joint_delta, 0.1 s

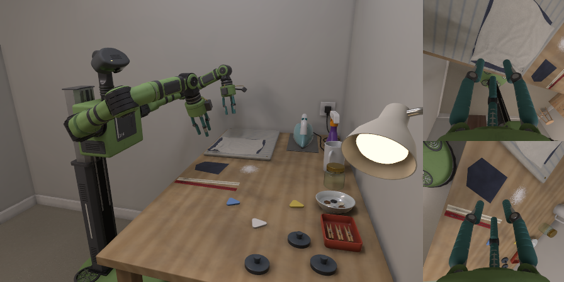R joints 115 21 -93 89 -69 75 -86, 499 22 184, 16 32 -93, 41 84 36, 40. L joints 111 66 -87 71 98 -103 -119, 506 451 183, 18 -13 -98, 79 -57 22, 41. Torso joints 640. Camera 893 -1067 495, -30 91 -29, 95 31 -3

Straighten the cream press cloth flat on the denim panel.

R502514502501506514488499 L503496502495499495500500
